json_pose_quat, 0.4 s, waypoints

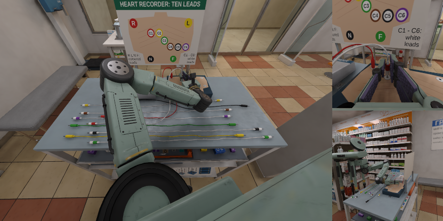R 746 -329 969, 99 -9 -4, -9 -100 2, 11. Base. Camera 228 -27 1344, 60 -23 -76, -36 -93 0
{"arm": {"position": [0.746, -0.329, 0.969], "rotation": [0.040, 0.720, -0.026, 0.692], "gripper": 0.011}, "base": [0.000, 0.000, 0.000]}

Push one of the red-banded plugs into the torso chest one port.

{"arm": {"position": [0.744, -0.328, 0.961], "rotation": [0.041, 0.759, -0.030, 0.649], "gripper": 0.000}}
